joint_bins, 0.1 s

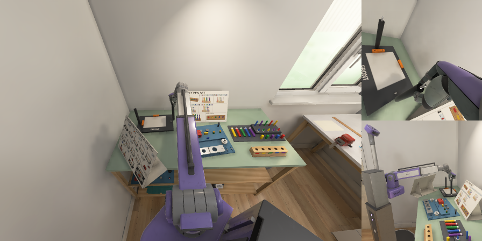R joints 46 96 182 20 -65 -35, 621 -483 1054, 0 0 -100, 97 -24 0, 2, tips 15 30 122, 17 62 122, 7 32 70, -8 29 64, -17 31 56. Torso joints 683. Base. Head -49 44. Camera 11 107 1667, 48 -54 -69, -75 -66 0

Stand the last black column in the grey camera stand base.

126 127 133 127 128 126 0 128 128 128 128 128 128 128 128 128 128 128 128 128 128 128 128 128 128 128 128 128
